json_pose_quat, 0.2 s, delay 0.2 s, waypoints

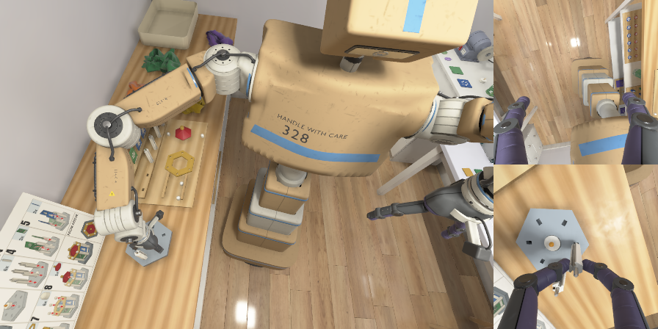R 405 -420 121, 0 0 -100, 34 94 0, 12, tips 0 -14 146, 0 14 146. L 294 183 533, 0 0 -100, 0 -100 0, 126, tips 0 75 146, 0 -74 147. Base. Camera 506 -143 972, -50 -4 -86, -23 97 8
{"right": {"position": [0.405, -0.420, 0.121], "rotation": [0.000, 0.171, 0.985, 0.000], "gripper": 0.012, "thumb": [0.000, -0.014, 0.146], "index": [0.000, 0.014, 0.146]}, "left": {"position": [0.294, 0.183, 0.533], "rotation": [0.000, -1.000, 0.000, 0.001], "gripper": 0.126, "thumb": [0.000, 0.075, 0.146], "index": [0.000, -0.074, 0.147]}, "base": [0.000, 0.000, 0.000]}

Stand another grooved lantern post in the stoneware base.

{"right": {"position": [0.404, -0.418, 0.115], "rotation": [0.000, 0.167, 0.986, 0.000], "gripper": 0.000, "thumb": [0.000, -0.002, 0.140], "index": [0.000, -0.006, 0.137]}, "left": {"rotation": [0.000, -1.000, -0.001, 0.000]}}
